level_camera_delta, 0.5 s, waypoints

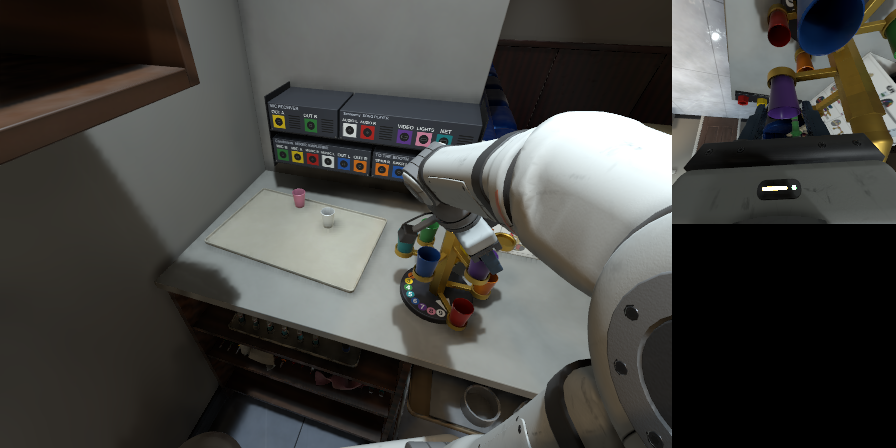R 272 391 389, 60 79 8, -13 0 99, 51. Base. Head -6 39. Camera 621, 0 63 77, 100 0 0

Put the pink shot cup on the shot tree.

R461448512499487504503 B500500500
